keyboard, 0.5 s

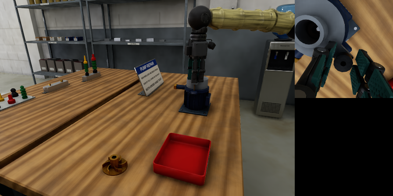R 199 214 784, 0 100 1, 11 1 -99, 36. Camera 390, -1 36 93, 100 3 0

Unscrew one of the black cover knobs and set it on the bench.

> e56
